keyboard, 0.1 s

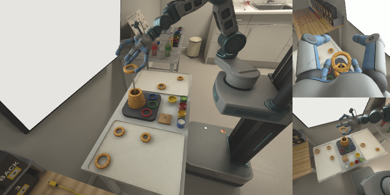R -112 306 608, -69 47 -55, -18 63 76, 101, tips 0 -56 158, 57 0 158, 0 64 157, -64 0 157. Base. Camera 632, -4 67 74, 100 6 0

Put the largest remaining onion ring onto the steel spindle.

> d1 f14 x15
